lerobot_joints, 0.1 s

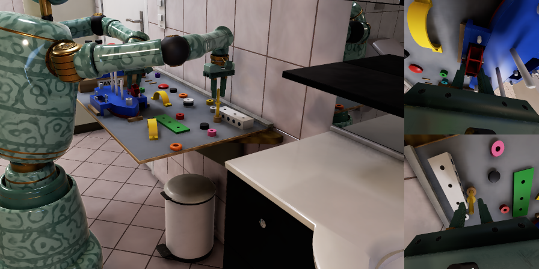R joints 118 44 -103 71 -114 106 88, 633 -337 885, 0 1 -100, -99 10 0, 28. L joints 114 4 -98 95 -134 131 -54, 471 28 861, 4 37 -93, -99 12 0, 27. Torso joints 180. Base. Camera -289 -1381 1331, 58 71 -40, 78 -62 2
{"right_j1.pos": 118.0, "right_j2.pos": 44.0, "right_j3.pos": -103.2, "right_j4.pos": 71.1, "right_j5.pos": -114.0, "right_j6.pos": 106.4, "right_j7.pos": 87.9, "right_grip.pos": 26, "left_j1.pos": 113.6, "left_j2.pos": 4.3, "left_j3.pos": -98.1, "left_j4.pos": 95.2, "left_j5.pos": -133.6, "left_j6.pos": 130.8, "left_j7.pos": -54.5, "left_grip.pos": 25, "t1.pos": 179.9, "forward.pos": 0.0, "left.pos": 0.0, "turn_left.pos": 0.0}

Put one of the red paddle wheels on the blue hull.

{"right_j1.pos": 118.0, "right_j2.pos": 43.9, "right_j3.pos": -103.2, "right_j4.pos": 71.0, "right_j5.pos": -114.0, "right_j6.pos": 106.5, "right_j7.pos": 87.9, "right_grip.pos": 7, "left_j1.pos": 113.6, "left_j2.pos": 4.2, "left_j3.pos": -98.1, "left_j4.pos": 95.0, "left_j5.pos": -133.6, "left_j6.pos": 130.8, "left_j7.pos": -54.6, "left_grip.pos": 54, "t1.pos": 179.8, "forward.pos": 0.1, "left.pos": 0.2, "turn_left.pos": 0.0}
